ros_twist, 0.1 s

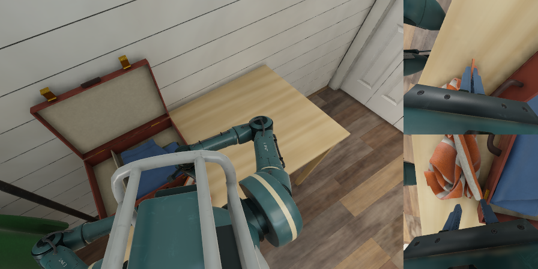R 352 -93 125, 0 1 -100, 87 49 1, 44. L 257 107 63, 1 1 -100, 92 39 1, 3. Base. Camera -13 -44 1006, 51 -18 -84, -46 -88 -9

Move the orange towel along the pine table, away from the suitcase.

right_twist: {linear: {x: 0.000, y: 0.000, z: 0.000}, angular: {x: 0.00, y: 0.00, z: 0.00}}
right_gripper: {position: 0.044}
left_twist: {linear: {x: -0.034, y: 0.038, z: 0.036}, angular: {x: 0.00, y: -0.01, z: 0.15}}
left_gripper: {position: 0.002}
cmd_vel: {linear: {x: 0.000, y: 0.000}, angular: {z: 0.00}}
